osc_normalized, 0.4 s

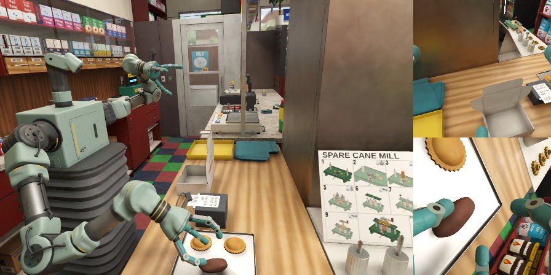R 648 -292 89, 77 6 -64, 41 -81 42, 72, tips 0 -44 147, 38 22 146, -38 22 146. L 375 307 509, 94 -17 -29, -3 -91 42, 142, tips 0 82 147, 71 -41 147, -71 -41 147. Base. Camera 770 -838 582, -19 93 -30, 98 19 -4

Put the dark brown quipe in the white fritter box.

[-0.018, 0.004, -0.022, 0.027, 0.038, -0.029, -0.02, 0.000, 0.000, 0.000, 0.000, 0.000, 0.000, 0.000, 0.000, 0.000, 0.000, 0.000, 0.000, 0.000, 0.000, 0.000, -1.00, 0.000, 0.000, 0.000, 0.000, 0.000, 0.000, 0.000, 0.000, 0.000, 0.000, 0.000, 0.000]
